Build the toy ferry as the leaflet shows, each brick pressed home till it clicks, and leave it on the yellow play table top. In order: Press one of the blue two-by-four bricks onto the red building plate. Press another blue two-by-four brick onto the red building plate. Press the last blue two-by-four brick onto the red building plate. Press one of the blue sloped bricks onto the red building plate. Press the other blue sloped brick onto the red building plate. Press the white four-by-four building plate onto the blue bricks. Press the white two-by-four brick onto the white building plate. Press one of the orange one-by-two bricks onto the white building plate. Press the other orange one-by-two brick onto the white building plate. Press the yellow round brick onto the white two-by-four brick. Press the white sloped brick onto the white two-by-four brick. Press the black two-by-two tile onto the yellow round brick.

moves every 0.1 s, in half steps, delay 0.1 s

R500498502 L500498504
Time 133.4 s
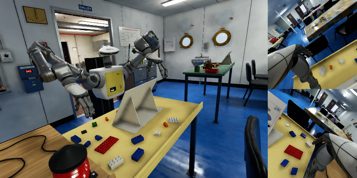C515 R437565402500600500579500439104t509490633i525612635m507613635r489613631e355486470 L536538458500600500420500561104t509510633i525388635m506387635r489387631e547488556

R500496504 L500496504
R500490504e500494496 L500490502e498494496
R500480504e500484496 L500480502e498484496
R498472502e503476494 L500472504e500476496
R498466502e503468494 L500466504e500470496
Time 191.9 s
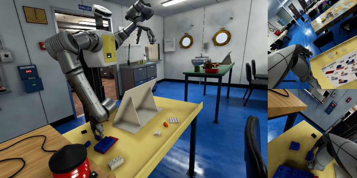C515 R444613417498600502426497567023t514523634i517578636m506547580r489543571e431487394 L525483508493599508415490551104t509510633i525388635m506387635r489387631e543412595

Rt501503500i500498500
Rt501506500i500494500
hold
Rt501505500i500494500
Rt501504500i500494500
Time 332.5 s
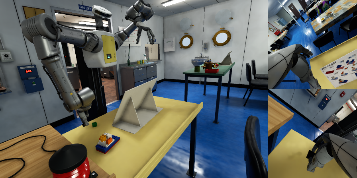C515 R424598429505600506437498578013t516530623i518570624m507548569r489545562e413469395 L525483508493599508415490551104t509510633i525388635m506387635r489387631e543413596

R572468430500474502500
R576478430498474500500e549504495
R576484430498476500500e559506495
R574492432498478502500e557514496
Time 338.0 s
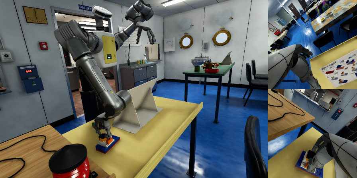C515 R457599397491599493416496554015t516529622i519571623m507549568r489547560e442479395 L525483508493599508415490551104t509510633i525388635m506387635r489387631e543413596

Rt499495500i499507500m500499503r500499503
Ri499505500m500498507r500497506
Rm500498508r500497507
Rm500499508r500498507
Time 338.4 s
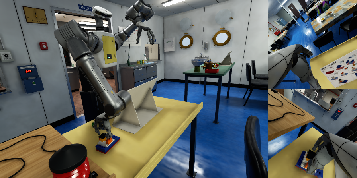C515 R457599397491599493416496554023t515523622i518578623m507547573r489545564e442479395 L525483508493599508415490551104t509510633i525388635m506387635r489387631e543413596

Rm500500505r500500505
Rm500500503
Rm500500502r500500502
hold
R498496504
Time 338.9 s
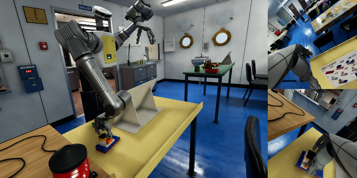C515 R457599397491599493416496554023t515523622i517578623m507547580r489544571e442479395 L525483508493599508415490551104t509510633i525388635m506387635r489387631e543413596

R498488504
R498476502
R500458504
R499440508t500499500i499502500
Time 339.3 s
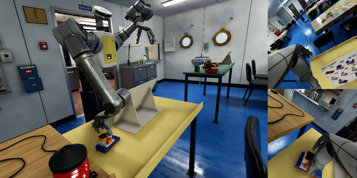C515 R457596397491599493416497554023t515523622i517578623m507547580r489543571e441477394 L525483508493599508415490551104t509510633i525388635m506387635r489387631e543413596

R496426518t499495500i499505500e476446499
R493418529500500500500t498492504i499509504
R491420541t498490507i500510507
R488428549t497489510i500509510
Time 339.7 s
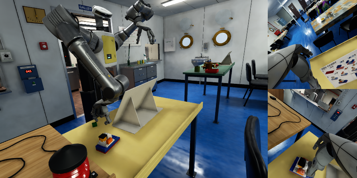C515 R457580401492599492415498553032t514517625i516585626m507547580r489543571e435466394 L525483508493599508415490551104t509510633i525388635m506387635r489387631e543413596

R489444545t498491507i500507507
R492456537t498488504i500511505
R495470528t498491501i500512502
R496480520t498490501i500512501
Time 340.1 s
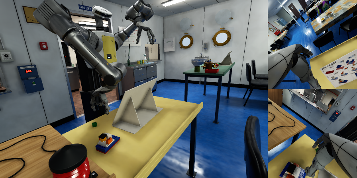C515 R455569409492599492415498553052t511504634i516598635m507547580r489543571e427458395 L525483508493599508415490551104t509510633i525388635m506387635r489387631e543413596

R497488512t498489500i500510499
R497492506t498491499i500507498
hold
hold
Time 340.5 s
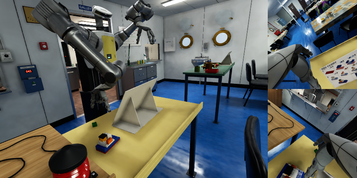C515 R454567411492599492416497553070t509491633i516609635m507547580r489543571e426457395 L525483508493599508415490551104t509510633i525388635m506387635r489387631e543413596

Rt500499500
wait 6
R500498504
hold
hold
hold
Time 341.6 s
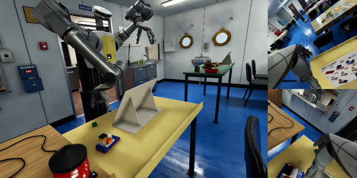C515 R454567411492599493416497553071t509490633i516607636m507547580r489543571e426457395 L525483508493599508415490551104t509510633i525388635m506387635r489387631e543413596

hold
hold
hold
hold
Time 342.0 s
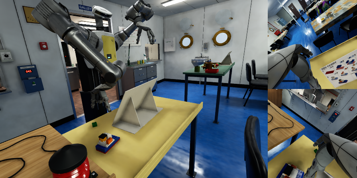C515 R454567411492599493416497553071t509490633i516607636m507547580r489543571e426457395 L525483508493599508415490551104t509510633i525388635m506387635r489387631e543413596

done
